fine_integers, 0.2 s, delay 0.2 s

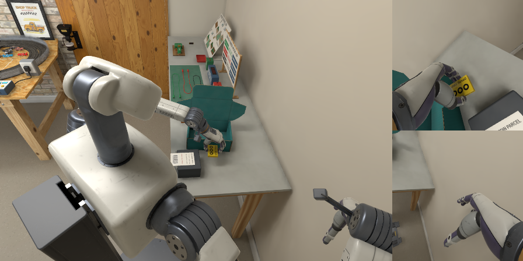R 384 -477 326, 0 0 -100, 100 0 0, 96, tips 15 -12 123, 23 106 124, 6 106 125, -10 40 66, -21 39 60. L 529 39 89, 0 0 -100, -65 76 0, 43, tips 15 -17 124, 23 -75 125, 6 -75 125, -10 -42 56, -22 -42 51. Base. Camera -76 -330 915, 55 44 -71, 67 -74 5
38416,-47682,32586,-22208,-22213,-14,9600,1503,-1229,12298,2324,10553,12429,589,10633,12533,-985,4033,6613,-2133,3943,5964,52863,3858,8869,-10936,29442,-63,4331,1486,-1663,12432,2326,-7481,12543,594,-7507,12517,-1037,-4236,5587,-2189,-4170,5099,0,0,0

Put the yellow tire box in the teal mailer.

38414,-47685,32577,-22208,-22220,-4,9600,1492,-1200,12307,2311,10565,12424,595,10633,12532,-983,4052,6625,-2113,3946,5960,56024,11720,12654,-10799,29471,63,2803,1789,-5474,11227,2154,-5479,12042,536,-5709,11916,-1057,-4213,5581,-2122,-4098,5124,-12,6,0
